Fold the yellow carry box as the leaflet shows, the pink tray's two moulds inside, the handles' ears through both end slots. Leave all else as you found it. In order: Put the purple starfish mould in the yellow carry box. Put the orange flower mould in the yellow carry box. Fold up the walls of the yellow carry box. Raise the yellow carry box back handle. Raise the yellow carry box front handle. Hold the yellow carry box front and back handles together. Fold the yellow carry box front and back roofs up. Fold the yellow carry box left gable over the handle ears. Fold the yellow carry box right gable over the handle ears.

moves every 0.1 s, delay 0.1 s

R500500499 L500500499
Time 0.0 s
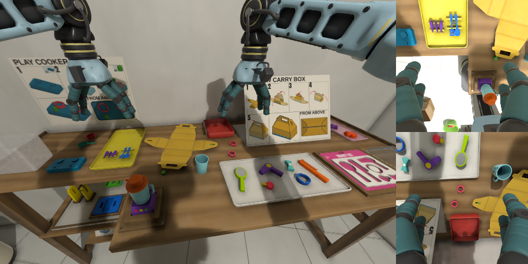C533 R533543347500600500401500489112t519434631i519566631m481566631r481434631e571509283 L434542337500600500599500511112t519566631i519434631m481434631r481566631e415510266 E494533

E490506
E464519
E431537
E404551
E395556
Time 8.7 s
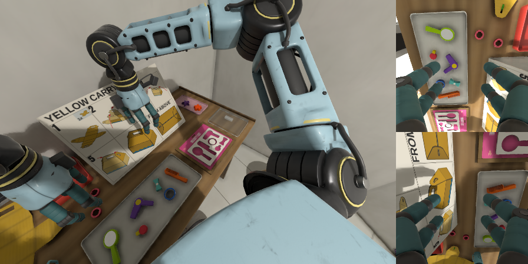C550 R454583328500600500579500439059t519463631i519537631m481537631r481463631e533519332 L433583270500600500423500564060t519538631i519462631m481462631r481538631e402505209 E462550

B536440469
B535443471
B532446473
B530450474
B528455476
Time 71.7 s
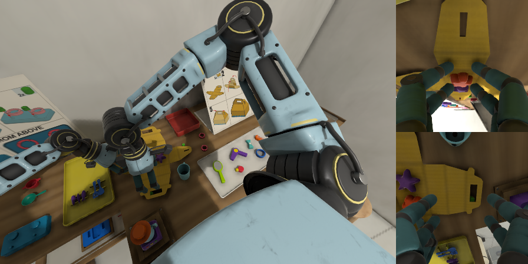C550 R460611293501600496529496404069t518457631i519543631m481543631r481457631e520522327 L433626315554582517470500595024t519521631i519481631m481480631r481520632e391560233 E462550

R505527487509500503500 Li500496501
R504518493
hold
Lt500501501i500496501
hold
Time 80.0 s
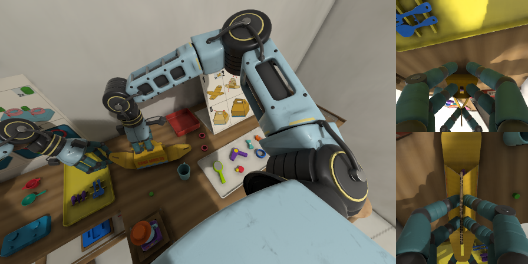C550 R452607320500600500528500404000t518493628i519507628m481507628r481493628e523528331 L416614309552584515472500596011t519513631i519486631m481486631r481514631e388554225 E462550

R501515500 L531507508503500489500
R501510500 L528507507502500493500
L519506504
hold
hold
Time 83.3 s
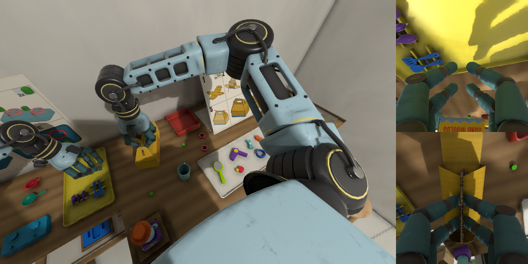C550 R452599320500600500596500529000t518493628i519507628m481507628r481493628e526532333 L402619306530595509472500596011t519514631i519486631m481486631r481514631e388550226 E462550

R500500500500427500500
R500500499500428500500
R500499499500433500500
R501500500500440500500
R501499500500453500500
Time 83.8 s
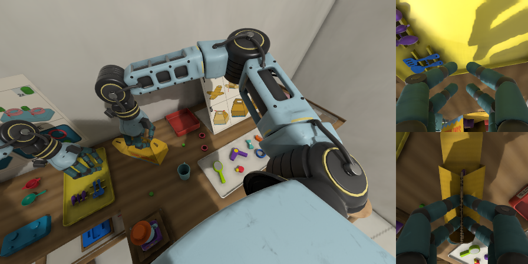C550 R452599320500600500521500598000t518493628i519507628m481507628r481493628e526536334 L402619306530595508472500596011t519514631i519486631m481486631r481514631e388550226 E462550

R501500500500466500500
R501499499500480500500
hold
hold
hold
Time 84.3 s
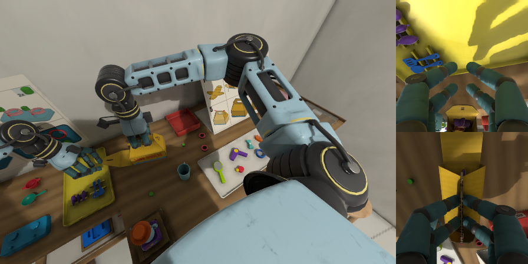C550 R452599320500600500473500596000t518493628i519507628m481507628r481493628e526537335 L402619306530595508472500596011t519514631i519486631m481486631r481514631e388550226 E462550

hold
L510498502
R501500499 L519497504
R501503499 L520492505501500499500
R501506499 L516488503501500498500
R501510499 L511486502502500494500
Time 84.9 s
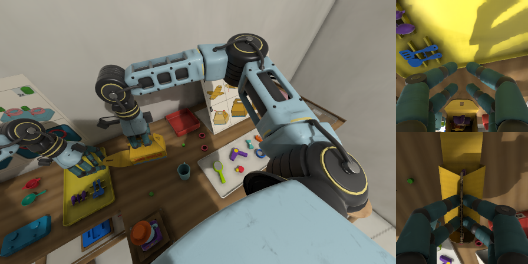C550 R452599320500600500472500596000t518493628i519507628m481507628r481493628e526538335 L407618307530595508472500596011t519514631i519486631m481486631r481514631e389550227 E462550

R500514499e497503500 L510488501503500489500
R500517499 L512491502504500486500
R500520499 L515493503505500484500
R501521499 L520497505505500483500
R501521500 L525500506505500483500
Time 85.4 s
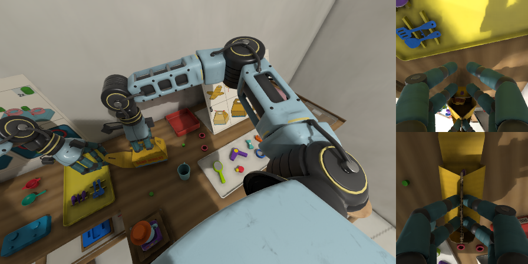C550 R452605320500600500472500596000t518493628i519507628m481507628r481493628e526539335 L412614308543589513472500596011t519514631i519486631m481486631r481514631e388551226 E462550

R501518500 L529504507505500484500e502516505
R501515499 L531506508504500485500
R501509499 L531507508503500489500
L529507507502500493500
L522506504
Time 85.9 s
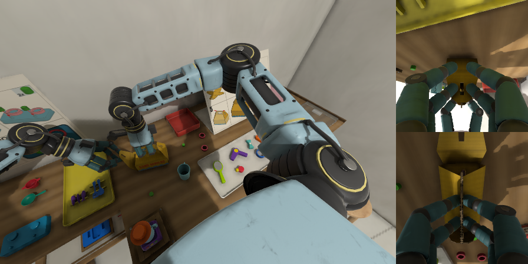C550 R452612320500600500472500596000t518493628i519507628m481507628r481493628e525543335 L423615311561577517473500596011t519514631i519486631m481486631r481514631e388558227 E462550

L515506503
L511504502
L511503502
L510502502
L510502502
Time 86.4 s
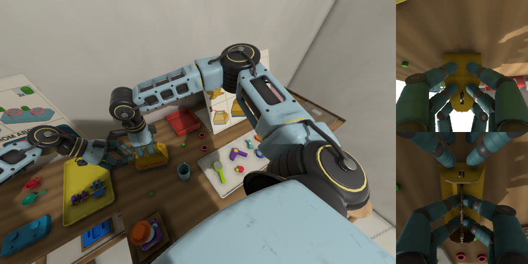C550 R451613320500600500472499596000t518493628i519507628m481507628r481493628e525543336 L431617314564574518473500596011t519514631i519486631m481486631r481514631e390560229 E462550

hold
L507501501
hold
hold
R499501499 L493497497500500502500t500512500i500488500m500487499r500513499
R499500499t500508496i500490495m500489495r500512494 L480491493499500504500t500518500i500483500m500478499r500521499
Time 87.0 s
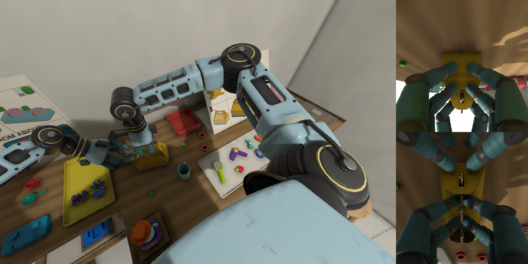C550 R452613320500600501473499596000t518493628i519508628m481507628r481493628e525543336 L433617314564574519472500596012t519514631i519486631m481486631r481514631e390560230 E462550

Rt500503499i500496499m500496499r500504499 L467482490498500507500t500515500m500477499r500522499
R500499499t500499500i500501500m500501500r500499500 L462474489497500509500m500490500r500510500
Rt500497500i500503500m500503500r500497500 L464468489497500510500m500499500r500501500
Rt500495500i500505500m500505500r500495500 L468463490497500510500m500503501
R501498499t500480502i500520502m500520502r500480502 L473459491497501509500
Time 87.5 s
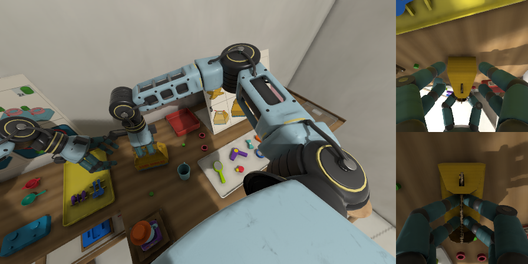C550 R452612320500600500472500596003t518491628i519510628m481510628r481491628e525543336 L419609310556581517472500596045t519531631i519469631m481467631r481533631e388554226 E462550

R501495499t500480502i500519502m500520502r500480502 L476456492497500509500
R501478499i500516502m500516502r500484502 L478454493497500509500m500501500
R501460500t500493501r500492501 L480456493498500508500e503474499
R501446499r500496501 L487469495498501506500
R501441499m500502500 L494483497
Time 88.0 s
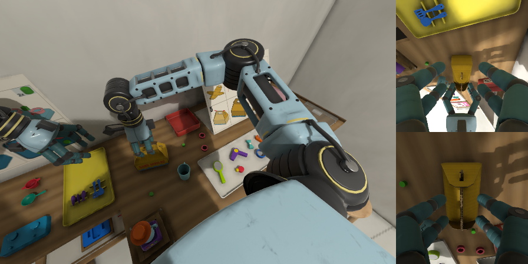C550 R452604320500600500472499596043t518470631i519529631m481529631r481471631e526540335 L409591307545588514472499596046t519531631i519469631m481469631r481532631e387543223 E462550

R501440499i500501500
R501443500r500499500e499478493
R500460499e498483494
R500479499e498490496
hold
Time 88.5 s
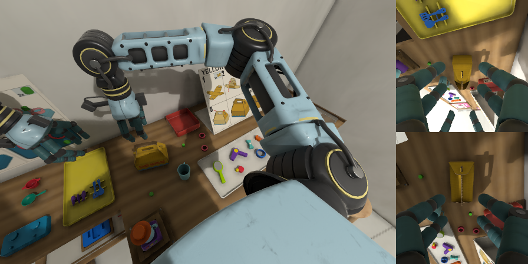C550 R452583320500600500472499596045t518469631i519531631m481531631r481469631e527531333 L408588307544589512473500596046t519531631i519469631m481469631r481532631e388541223 E462550

hold
hold
hold
hold
hold
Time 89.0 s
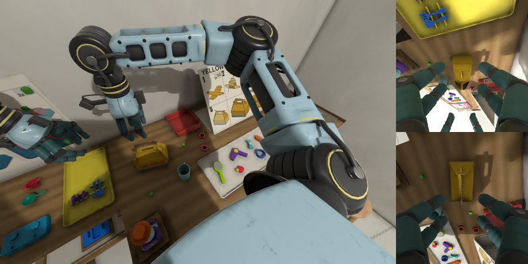C550 R451581320500600500472500596045t518469631i519531631m481531631r481469631e527530333 L408588307544589512473500596046t519531631i519469631m481469631r481532631e388541223 E462550

hold
hold
hold
hold
hold
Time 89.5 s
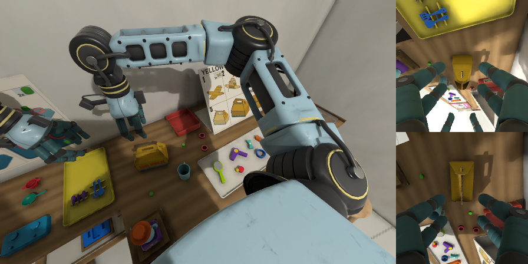C550 R451581320500600500472500596045t518469631i519531631m481531631r481469631e527530333 L408588307544589512473500596046t519531631i519469631m481469631r481532631e388541223 E462550

done
